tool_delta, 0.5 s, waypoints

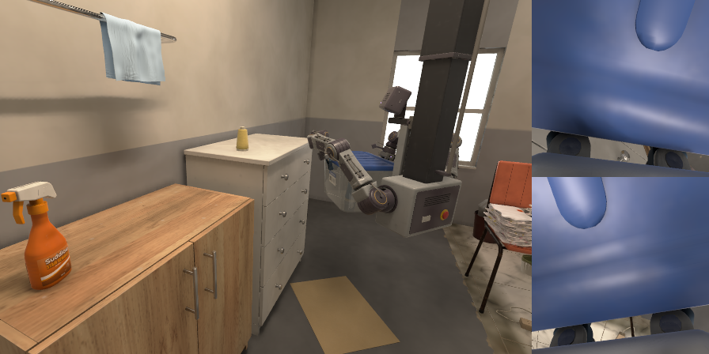R 641 349 1459, -36 93 -4, -10 0 99, 0. L 362 350 1429, 36 93 4, 11 0 -99, 0. Base. Camera 1204, 1 28 96, 100 -3 0

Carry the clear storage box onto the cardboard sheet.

R486501549500501499500 L487499550500501501500 B500500500
